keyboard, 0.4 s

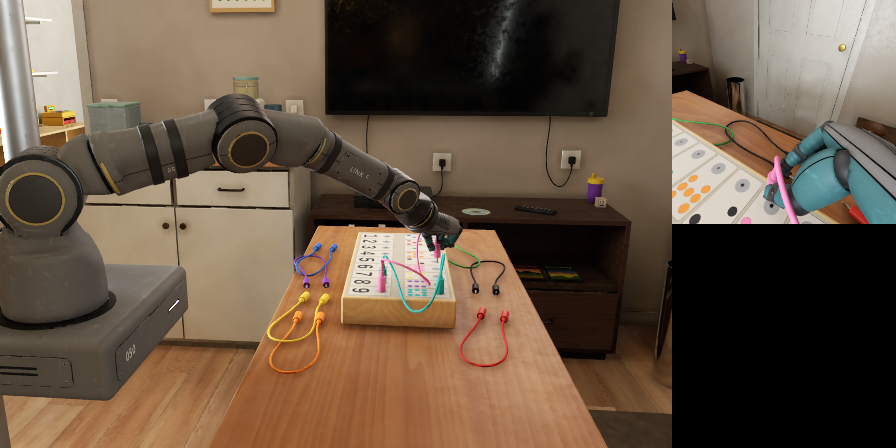R 198 362 1168, -4 78 62, 100 0 7, 2, tips 12 29 104, 14 49 105, 6 39 52. Base. Camera 465, 0 26 97, 100 0 0

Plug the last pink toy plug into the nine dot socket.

> f2 x2
